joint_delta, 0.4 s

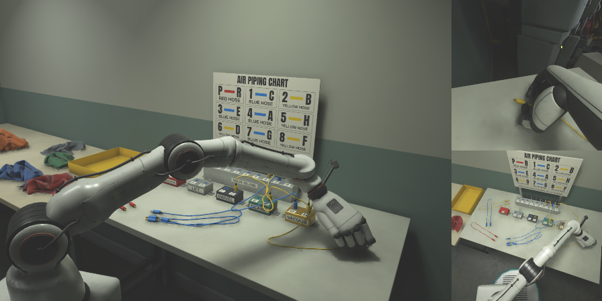R joints 48 62 48 -68 66 112, 530 -738 13, 29 -40 -87, -81 -59 0, 9, tips 24 45 155, 25 89 157, 8 62 105, -14 57 94, -31 55 84. Torso joints 471. Base. Camera -461 -540 596, 93 22 -30, 24 -97 1

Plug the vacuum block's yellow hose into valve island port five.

R501535452503506488499t500499500i500500500m500500500r500500500l500500500 B500500500
